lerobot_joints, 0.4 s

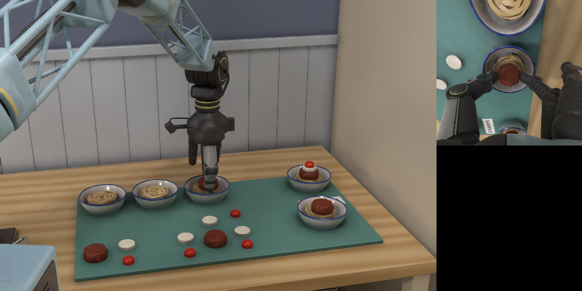R joints 15 63 -2 65 3 52 -30, 880 -234 51, 0 1 -100, 98 21 0, 41, tips 0 -34 176, 30 106 171, 0 31 178, -30 105 171. Torso joints 588. Base. Camera -419 -373 665, 92 8 -38, 8 -100 -1
{"j1.pos": 14.9, "j2.pos": 63.1, "j3.pos": -2.2, "j4.pos": 65.2, "j5.pos": 2.9, "j6.pos": 51.7, "j7.pos": -29.6, "grip.pos": 27, "thumb_x.pos": 0.0, "thumb_y.pos": -33.8, "thumb_z.pos": 176.0, "index_x.pos": 30.3, "index_y.pos": 105.6, "index_z.pos": 171.1, "middle_x.pos": 0.0, "middle_y.pos": 30.9, "middle_z.pos": 178.4, "ring_x.pos": -30.3, "ring_y.pos": 105.3, "ring_z.pos": 170.8, "t1.pos": 587.7, "forward.pos": 0.0, "left.pos": 0.0, "turn_left.pos": 0.0}

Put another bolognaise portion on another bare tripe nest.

{"j1.pos": 15.3, "j2.pos": 59.3, "j3.pos": -2.1, "j4.pos": 69.3, "j5.pos": 2.8, "j6.pos": 51.5, "j7.pos": -30.0, "grip.pos": 30, "thumb_x.pos": 0.0, "thumb_y.pos": -37.0, "thumb_z.pos": 176.0, "index_x.pos": 30.3, "index_y.pos": 109.1, "index_z.pos": 168.7, "middle_x.pos": 0.0, "middle_y.pos": 34.2, "middle_z.pos": 178.3, "ring_x.pos": -30.3, "ring_y.pos": 109.4, "ring_z.pos": 168.8, "t1.pos": 587.8, "forward.pos": 0.0, "left.pos": 0.0, "turn_left.pos": 0.0}
